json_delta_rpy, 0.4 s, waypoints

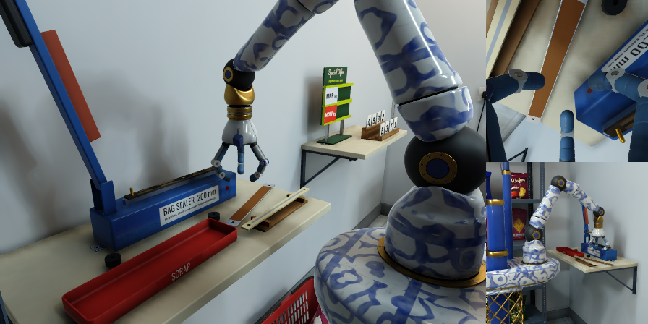R 492 -24 925, 0 1 -100, 99 13 0, 54, tips 0 -36 136, 30 17 136, -30 18 135. Base. Camera -2 558 1194, 61 -74 -29, -77 -64 -1

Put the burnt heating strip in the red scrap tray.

{"arm": {"position": {"x": 95.1, "y": 122.2, "z": 39.0}, "rotation": {"roll": 0.1, "pitch": 0.1, "yaw": -8.1}, "grip": 0.37, "thumb": {"thumb_x": 0.0, "thumb_y": 1.5, "thumb_z": -0.9}, "index": {"index_x": 0.0, "index_y": -0.5, "index_z": -0.7}, "middle": {"middle_x": 0.0, "middle_y": -0.2, "middle_z": -0.4}}, "base": {"forward": 0.1, "left": -0.1, "turn_left": 0.0}}
